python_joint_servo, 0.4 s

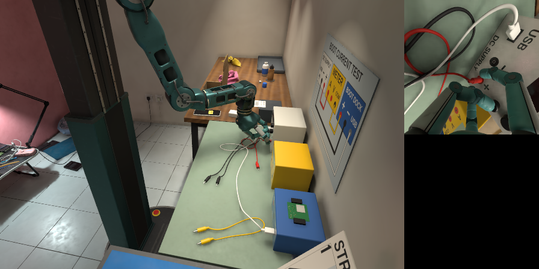R joints -35 13 80 0 -93 33, 480 218 39, 65 2 -76, 76 3 65, 38, tips 0 30 106, 23 13 149, -23 13 150. Torso joints 773. Base. Camera 447 -690 629, -22 81 -54, 97 25 -2
arm.servo_j([-0.615, 0.223, 1.399, -0.007, -1.619, 0.574])
arm.gripper.move(0.038)
arm.move_thumb(0.000, 0.030, 0.106)
arm.move_index(0.023, 0.013, 0.149)
arm.move_middle(-0.023, 0.013, 0.150)
torso.move(0.773)
base.move(0.000, 0.000, 0.000)

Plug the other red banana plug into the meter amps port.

arm.servo_j([-0.615, 0.224, 1.398, -0.007, -1.618, 0.573])
arm.gripper.move(0.037)
arm.move_thumb(0.000, 0.029, 0.106)
arm.move_index(0.022, 0.012, 0.153)
arm.move_middle(-0.022, 0.013, 0.152)
